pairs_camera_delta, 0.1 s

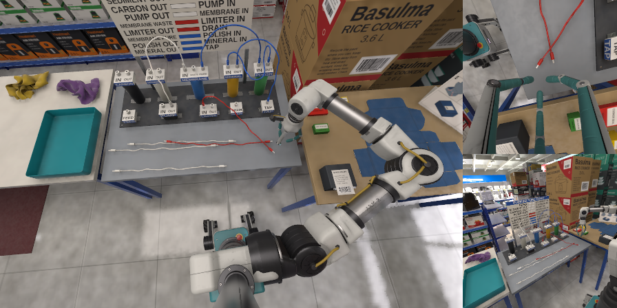R 244 -68 914, 1 36 93, 65 -71 27, 32, tips 0 -22 200, 19 11 200, -20 11 200. Base. Camera 1739, -1 -36 -93

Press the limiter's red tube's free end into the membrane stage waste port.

position x=+0 y=+0 z=+0 rotation rx=+0.0 ry=-0.1 rz=+0.1 grip=-1 thumb thumb_x=+0 thumb_y=-1 thumb_z=-1 index index_x=+0 index_y=+0 index_z=+0 middle middle_x=+0 middle_y=+0 middle_z=+0 | base forward=+0 left=+0 turn_left=+0.0
